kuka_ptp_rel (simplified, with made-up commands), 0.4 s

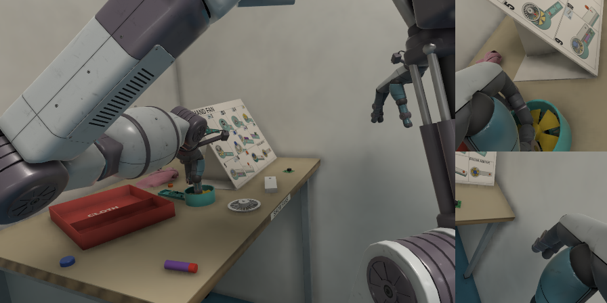R joints 11 34 10 138 32 -93 19, 494 -340 187, 0 0 -100, 100 0 0, 119, tips 21 -14 152, 30 130 154, 6 130 155. L joints 20 53 -29 122 19 -65 49, 549 281 28, 2 -1 -100, -100 0 -2, 0, tips 24 -48 129, 28 -68 131, 9 -54 88. Torso joints 524. Base. Camera -432 378 358, 96 -20 -21, -22 -97 -8

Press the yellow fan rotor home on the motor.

R: PTP_REL {A1 -0.50, A2 -0.01, A3 0.44, A4 0.28, A5 0.17, A6 0.17, A7 -0.08}
L: PTP_REL {A1 0.37, A2 0.84, A3 0.78, A4 2.05, A5 1.10, A6 -1.86, A7 0.20}
L: SET_thumb({thumb_x 0.0, thumb_y -1.7, thumb_z -0.9})
L: SET_index({index_x 0.4, index_y 1.2, index_z -1.1})
L: SET_middle({middle_x 0.1, middle_y 0.1, middle_z -0.6})
